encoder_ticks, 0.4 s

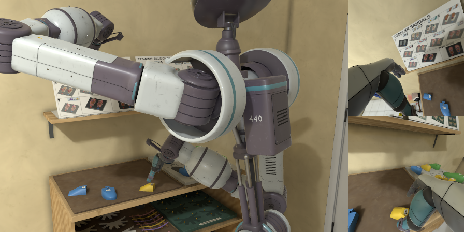R joints 4 14 -21 130 -24 -90 86, 526 -171 83, 40 22 -89, 52 -86 2, 49, tips 21 10 153, 21 105 155, 8 54 92. L joints 118 41 -89 113 74 -86 73, 648 66 520, 0 0 -100, -100 0 0, 119, tips 22 14 152, 30 -130 154, 6 -130 154. Torso joints 558. Camera -485 877 688, 63 -75 -22, -77 -64 0
2095,2205,1815,3528,1770,1025,3029,49,21,10,153,21,105,155,8,54,92,3396,2513,1041,3336,2884,1070,2876,119,22,14,152,30,-130,154,6,-130,154,558

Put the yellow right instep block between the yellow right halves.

2083,2201,1818,3509,1768,1048,3043,42,21,17,154,21,101,155,8,54,92,3397,2513,1041,3336,2884,1070,2876,119,22,14,152,30,-130,154,6,-130,154,558
